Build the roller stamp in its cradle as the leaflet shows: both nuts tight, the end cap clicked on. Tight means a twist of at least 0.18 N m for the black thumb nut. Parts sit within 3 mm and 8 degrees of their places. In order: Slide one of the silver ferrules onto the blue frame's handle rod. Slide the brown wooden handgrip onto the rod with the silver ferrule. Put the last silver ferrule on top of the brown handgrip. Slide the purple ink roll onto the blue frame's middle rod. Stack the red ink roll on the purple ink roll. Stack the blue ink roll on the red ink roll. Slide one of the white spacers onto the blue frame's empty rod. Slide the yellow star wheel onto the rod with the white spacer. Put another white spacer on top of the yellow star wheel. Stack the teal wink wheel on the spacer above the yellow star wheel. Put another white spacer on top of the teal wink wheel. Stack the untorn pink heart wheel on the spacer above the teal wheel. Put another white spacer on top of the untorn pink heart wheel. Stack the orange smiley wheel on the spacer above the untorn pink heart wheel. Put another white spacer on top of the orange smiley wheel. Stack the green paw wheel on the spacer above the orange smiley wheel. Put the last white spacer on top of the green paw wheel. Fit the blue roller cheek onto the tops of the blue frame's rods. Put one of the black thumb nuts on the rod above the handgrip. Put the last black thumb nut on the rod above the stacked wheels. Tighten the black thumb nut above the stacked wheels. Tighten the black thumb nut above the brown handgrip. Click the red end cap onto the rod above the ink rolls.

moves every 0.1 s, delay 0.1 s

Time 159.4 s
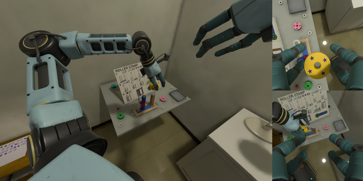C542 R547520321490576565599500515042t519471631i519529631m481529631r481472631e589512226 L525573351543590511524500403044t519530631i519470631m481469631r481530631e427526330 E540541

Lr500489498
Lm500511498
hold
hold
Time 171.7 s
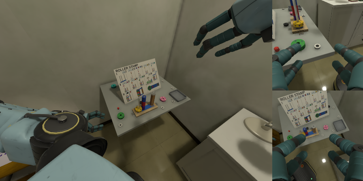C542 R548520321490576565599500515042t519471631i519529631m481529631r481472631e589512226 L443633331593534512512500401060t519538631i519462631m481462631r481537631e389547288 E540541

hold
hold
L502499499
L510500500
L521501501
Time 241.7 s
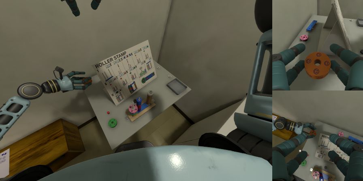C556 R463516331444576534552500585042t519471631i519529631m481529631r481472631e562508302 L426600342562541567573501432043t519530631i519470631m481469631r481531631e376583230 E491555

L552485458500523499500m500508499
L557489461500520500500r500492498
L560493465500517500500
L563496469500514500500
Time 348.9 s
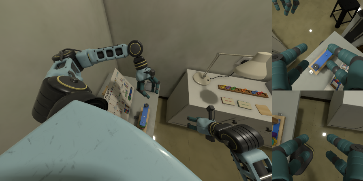C558 R575629283503591542600500492032t519476631i519524631m481524631r481476631e591600188 L515605314534574442414501449036t519526631i519474631m481474631r481526631e422573336 E539558

B506464561
B507461568
B508457573
B508455577
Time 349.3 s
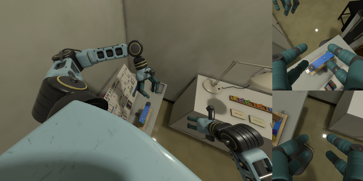C558 R575629283503591542600500492032t519476631i519524631m481524631r481476631e590600188 L515605314534574442414501449036t519526631i519474631m481474631r481526631e423573338 E539558

B509453580
B509452583
B509451584
B509451583
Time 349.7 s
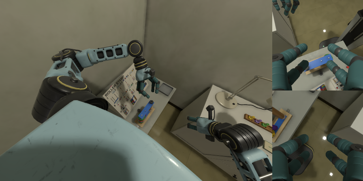C558 R575629283503591542600500492032t519476631i519524631m481524631r481476631e589600188 L515605315534574442414501449036t519526631i519474631m481474631r481526631e423573339 E539558

B510452582
B509454580
B508456576
B507458571
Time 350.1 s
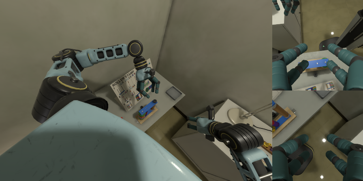C558 R575629284503591542600500492032t519476631i519524631m481524631r481476631e589600188 L515605315534574442414500449036t519526631i519474631m481474631r481526631e422573338 E539558

R498499499 B507462566
B506466559
B505470552
B504474544
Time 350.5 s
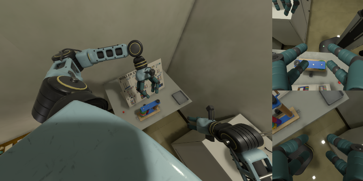C558 R575629283503591542600500492032t519476631i519524631m481524631r481476631e590600189 L515605315534574442414501449036t519526631i519474631m481474631r481526631e422573337 E539558

B503479535
B502485525
B501491516
hold
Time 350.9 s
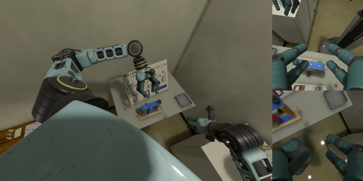C558 R575629283503591542600500492032t519476631i519524631m481524631r481476631e591600189 L515605315534574442414500449036t519526631i519474631m481474631r481526631e421573336 E539558

hold
hold
hold
hold
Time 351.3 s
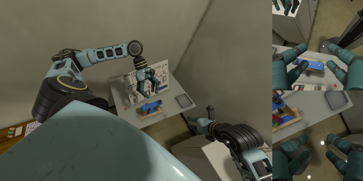C558 R575629283503591542600500492032t519476631i519524631m481524631r481476631e592600189 L515605314534574442414501449036t519526631i519474631m481474631r481526631e422573334 E539558

hold
L501513503501500501500t500502500i500498500m500498500r500502500
L502527510502500502500
L503544517503500502500t500502500m500498500
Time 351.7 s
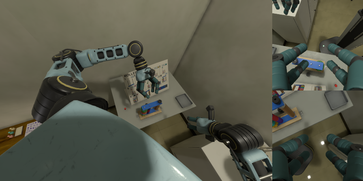C558 R575629283503591542600500492032t519476631i519524631m481524631r481476631e592600189 L515607315534575443414500449037t519527631i519473631m481474631r481527631e421574335 E539558

L504554521504500502500
L504559524505500502500
L504561526505500503500
L503561527505500503500
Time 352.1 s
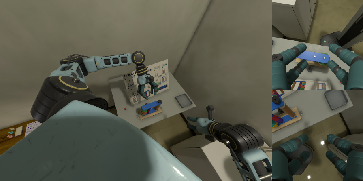C558 R575629283503591542600500492032t519476631i519524631m481524631r481476631e592600189 L517625323532577445413500450040t519528631i519472631m481472631r481528631e425579334 E539558

L503560528505500502500
L502560529505499502500
L502560528505499502500
L503562522
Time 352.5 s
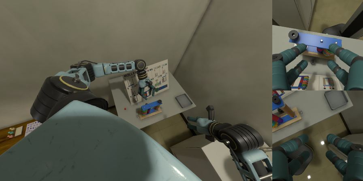C558 R575629283503591542600500492032t519476631i519524631m481524631r481476631e592600189 L518646333530580448413499450040t519528631i519472631m481472631r481528631e431587333 E539558

L505564514504500501500
L507565502
L509563493503500501500
L509554488e526518489
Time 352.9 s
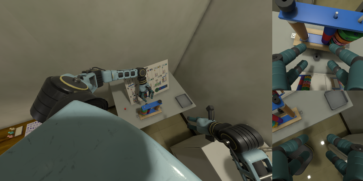C558 R575629283503591542600500492032t519476631i519524631m481524631r481476631e592600189 L520668337528582450413500450040t519528631i519472631m481472631r481528631e441595330 E539558

L508543487
L505526491
L502512495502499500500
hold
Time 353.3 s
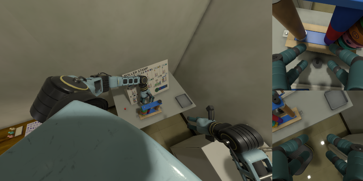C558 R575629283503591542600500492032t519476631i519524631m481524631r481476631e592600189 L522682334528582451413500450040t519528631i519472631m481472631r481528631e448601327 E539558

hold
hold
L499511499
L499522499
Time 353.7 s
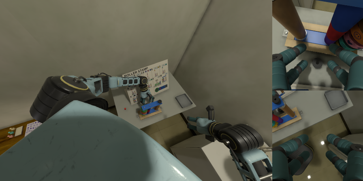C558 R575629283503591542600500492032t519476631i519524631m481524631r481476631e592600189 L523683334528583452414500449040t519528631i519472631m481472631r481528631e448601326 E539558

L499528499
L500526499
L500517499
hold
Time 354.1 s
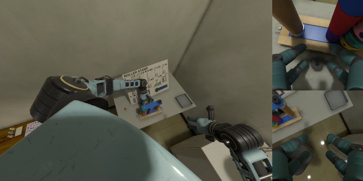C558 R575629283503591542600500492032t519476631i519524631m481524631r481476631e592600189 L522692334528583451414500450040t519528631i519472631m481472631r481528631e454603324 E539558

L499502499
Lt500495500i500505500m500505500r500495500
hold
Lt500495500m500505500r500495500
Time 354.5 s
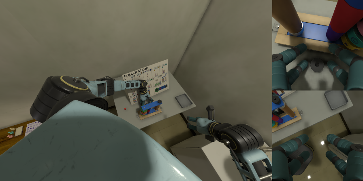C558 R575629283503591542600500492032t519476631i519524631m481524631r481476631e592600189 L522693334528583452414500449036t519526631i519474631m481474631r481526631e455604323 E539558

Lt500495500i500504500m500505500r500495500
Lt500495500i500504500m500505500r500495500
Li500504500
Lt500495498i500508498m500509497r500492497
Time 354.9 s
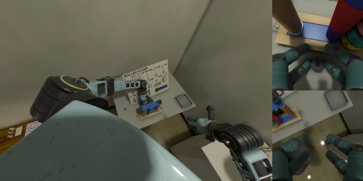C558 R575629283503591542600500492032t519476631i519524631m481524631r481476631e592600189 L522693334528583452414500449025t519520631i519479631m481479631r481521631e455604323 E539558

Lt500490496i500517494m500518493r500482493
L500498499t500501500i500501501m500502500r500498500
L500492499i500496502r500498501
L499484500m500502500
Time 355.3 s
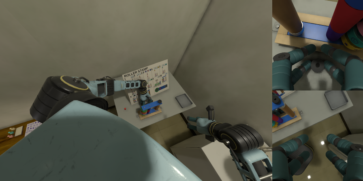C558 R575629283503591542600500492032t519476631i519524631m481524631r481476631e592600189 L523693334528583452414500449011t519515629i519488629m481480631r481520631e455604323 E539558

L499480500t500502501
L499480500m500504499
L499486499r500496499
hold
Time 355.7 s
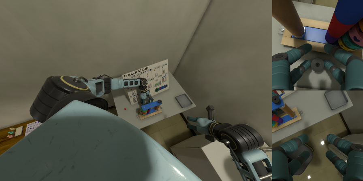C558 R575629283503591542600500492032t519476631i519524631m481524631r481476631e592600189 L523687334528583452414500449021t519519631i519482631m481479632r481520632e451603325 E539558

Lm500505499
Lr500495498
L500499499
L499497500m500506498
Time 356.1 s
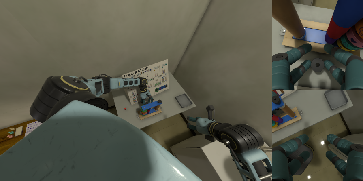C558 R575629283503591542600500492032t519476631i519524631m481524631r481476631e592600189 L522686334528583452414500449021t519519631i519482631m481480632r481520632e450602325 E539558

L496487503r500495498
L493475508
L489460511m500506498r500494498
L486449512500499500500m500506498e471478515
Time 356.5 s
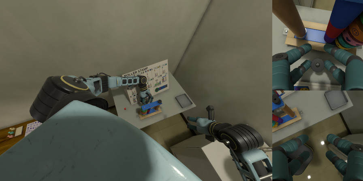C558 R575629283503591542600500492032t519476631i519524631m481524631r481476631e592600189 L521681335528583452414500449021t519519631i519482631m481480631r481520631e447601326 E539558

L485442508500498500500m500507498r500493498e468474514
L486440501499497500500e468473512
L490442489499496500500
L494447477499495500500
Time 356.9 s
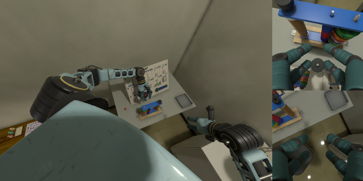C558 R575629283503591542600500492032t519476631i519524631m481524631r481476631e592600189 L517661338530584454415501447021t519519631i519481631m481480631r481520631e436593331 E539558

L499454463499493500500r500492498
L502463453499492500500m500508498
L505476445498490500500
L506488442498489500500r500492498
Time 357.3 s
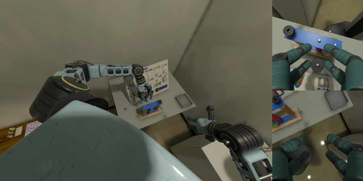C558 R575629283503591542600500492032t519476631i519524631m481524631r481476631e592600189 L517646326533584457420501440021t519519631i519481631m481480631r481520631e426585331 E539558

L507499448498489499500
L506504459499490499500r500491498
L504505475m500509498
hold
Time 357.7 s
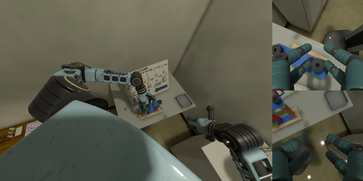C558 R575629283503591542600500492032t519476631i519524631m481524631r481476631e592600189 L519646310539583461429500430021t519519631i519481631m481480631r481520631e422586329 E539558

Lm500509497
hold
Lm500510497r500491497
Lr500490497
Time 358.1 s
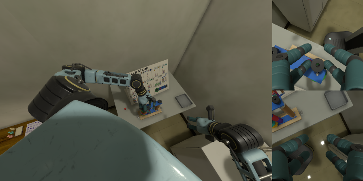C558 R575629283503591542600500492032t519476631i519524631m481524631r481476631e592600189 L519646308540583461429500429021t519519631i519481631m481481631r481520632e422586329 E539558

L499500500m500510497
L494502505
L488505511
L486507512
L488508510500499500500m500510496
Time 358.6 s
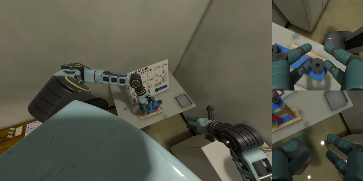C558 R575629283503591542600500492032t519476631i519524631m481524631r481476631e592600189 L518647310540583461429500429021t519519631i519481631m481481631r481520632e421585329 E539558

L493508506r500489496
L496508503m500511496
L499509500
L500508499t500506500i500494500m500505497r500495497
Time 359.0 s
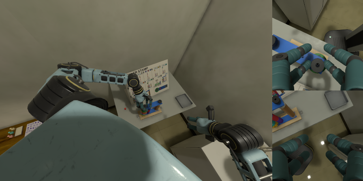C558 R575629283503591542600500492032t519476631i519524631m481524631r481476631e592600189 L515650313540583461430500429021t519519631i519481631m481481631r481519631e419584328 E539558

L500506499t500508500i500492500m500502498r500498498
Lm500501498r500499498
Lt500503500i500496500m500500498r500500498
Lm500500499r500501499
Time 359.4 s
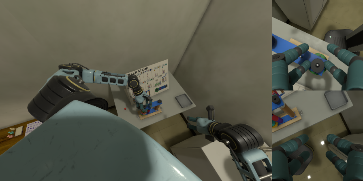C558 R575629283503591542600500492032t519476631i519524631m481524631r481476631e592600189 L515652313540583461430500429034t519525631i519475631m481479630r481520630e420585328 E539558

Lm500499500r500502500
Lm500498500r500502500
Lm500497501r500503501
Lm500496501r500503501
Lr500503501
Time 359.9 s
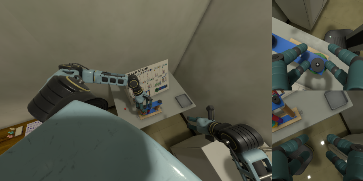C558 R575629283503591542600500492032t519476631i519524631m481524631r481476631e592600189 L515652313540583461430500429036t519526631i519474631m481476630r481523630e420585328 E539558

Lm500498501
Lr500502501
R500501500501500500500t500494500i500505500m500506500r500494500 L499498499
R504507506504498500500t500493500i500507500m500507500r500493500 L499492499
R507516512509496499500 L499484499
R509526520514493499500 L500477502503501503500
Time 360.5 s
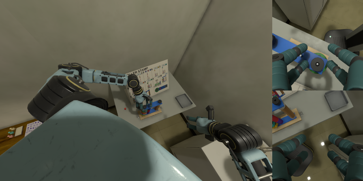C558 R576630285503590544600500493042t519471631i519529631m481529631r481472631e592600189 L515651313540583461430500429036t519526631i519474631m481474631r481526631e419585328 E539558

R508533523517491500500r500498500 L500475505507502507500
R505537524519490500500 L500481507511503511500
R501538523521490500500 L500489507513503514500
R494538521521491501500 L499496507515504515500
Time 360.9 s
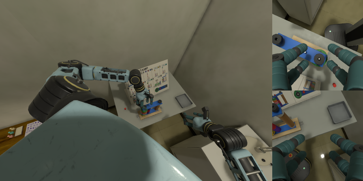C558 R578641294497580560600501503046t519469631i519531631m481531631r481469631e590601185 L514644315532589468428500430036t519526631i519474631m481474631r481526631e421583330 E539558

R488539519521491502500 L499499506516504515500
R482539517521491502500 L499500505517505515500
R476539516522491503500 L499501503517505515500
R471538514522491503500 L499502502517505514500
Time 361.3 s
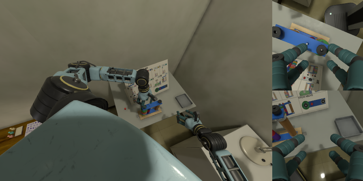C558 R574654301488563577599501515046t519469631i519531631m481531631r481469631e586604184 L514644318514598484425500434036t519526631i519474631m481474631r481526631e428586332 E539558

R467537514522492504500 L498503501517506514500
R465538513521492504500 L497504500517507513500
R464539513520493505500 L495505499517508513500
R464540512519493505500 L495506498517508512500
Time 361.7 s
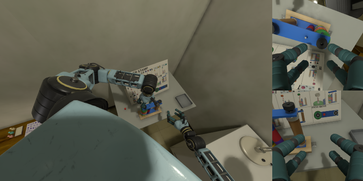C558 R562667307477540589597501525046t519469631i519531631m481531631r481469631e586606192 L512645319497600504420500440036t519526631i519474631m481474631r481526631e438590334 E539558

R462538513519492505500 L494505497517508512500
R463532512517493504500 L495504496515507510500
R469524510513494504500 L496502496512506508500
R480513505 L497501497
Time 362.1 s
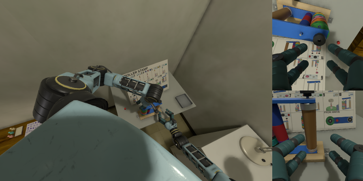C558 R549679312468518593595500533046t519469631i519531631m481531631r481469631e582610211 L510647319486596524415500448036t519526631i519474631m481474631r481526631e446593333 E539558

R490506502503498501500
hold
hold
hold
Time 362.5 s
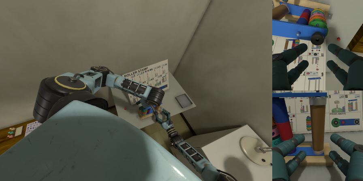C558 R545682313465513593594500535046t519469631i519531631m481531631r481469631e575612218 L510647319484595528414500449036t519526631i519474631m481474631r481526631e449594332 E539558

R498499506
R495499514500501500500
R492499520
R491500522
R491500522
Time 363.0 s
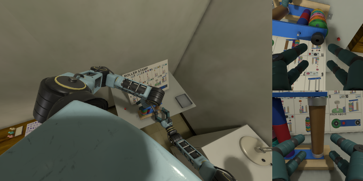C558 R544682317466513593594500535046t519469631i519531631m481531631r481469631e572613222 L510647319484595528414500449036t519526631i519474631m481474631r481526631e449594333 E539558

R492499519 L500500499501500500500
R495499512
hold
R499500501
